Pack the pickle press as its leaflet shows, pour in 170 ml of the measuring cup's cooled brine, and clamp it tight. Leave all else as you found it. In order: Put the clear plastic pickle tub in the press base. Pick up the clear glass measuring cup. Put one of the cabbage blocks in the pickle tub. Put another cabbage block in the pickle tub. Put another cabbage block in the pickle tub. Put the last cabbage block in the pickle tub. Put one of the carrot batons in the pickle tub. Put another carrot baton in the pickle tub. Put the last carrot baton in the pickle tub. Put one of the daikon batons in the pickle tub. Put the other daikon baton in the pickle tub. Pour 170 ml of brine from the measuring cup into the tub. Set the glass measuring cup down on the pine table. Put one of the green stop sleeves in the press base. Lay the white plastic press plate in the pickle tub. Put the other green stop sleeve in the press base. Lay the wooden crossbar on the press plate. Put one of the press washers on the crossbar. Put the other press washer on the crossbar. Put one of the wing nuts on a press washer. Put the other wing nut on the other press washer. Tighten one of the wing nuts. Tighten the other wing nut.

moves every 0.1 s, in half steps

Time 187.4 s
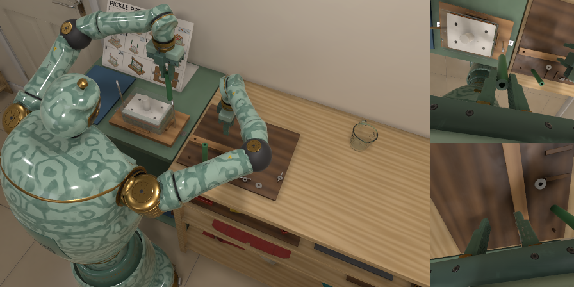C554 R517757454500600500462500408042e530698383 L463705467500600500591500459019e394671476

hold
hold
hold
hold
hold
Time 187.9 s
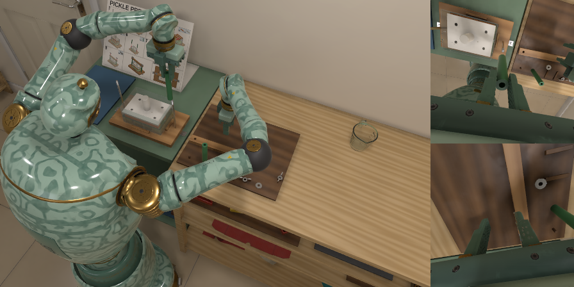C554 R517757454500600500462500408042e530698383 L463705467500600500591500459019e394670476

hold
hold
hold
hold
hold
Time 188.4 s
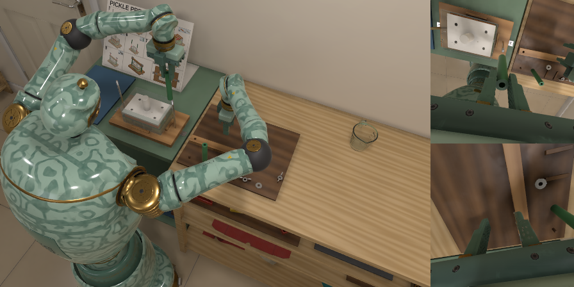C554 R517757454500600500462500408042e530698383 L463705467500600500591500459019e394670476

hold
L505512516
L509522530
L507526524
L502522508
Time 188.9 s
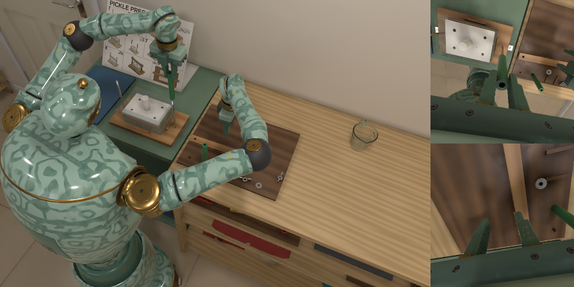C554 R517757454500600500462500408042e530698383 L465710472500600500591500459019e395673477

L498520499
L497518496
L499520497
hold
hold
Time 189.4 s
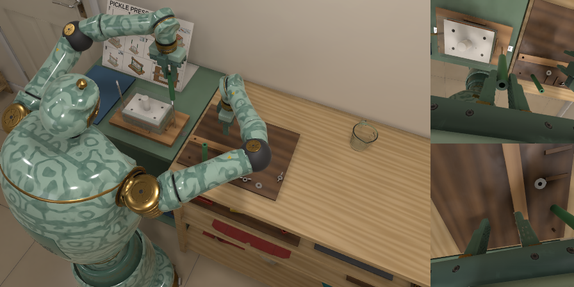C554 R517757454500600500462500408042e530698383 L464710471501600500591500459019e395674478

R500500500
hold
hold
hold
hold
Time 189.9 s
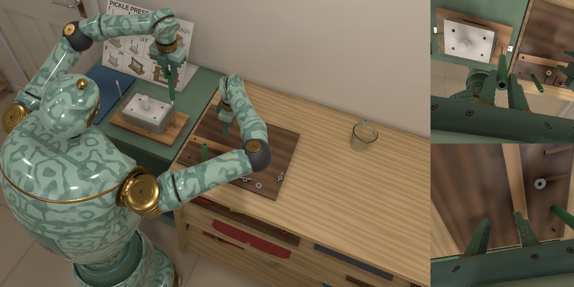C554 R517757454500600500462500408042e530698383 L464710471501600500591500459019e395674478

L500504500
L500492500
L500488500
L499492497
L499504497
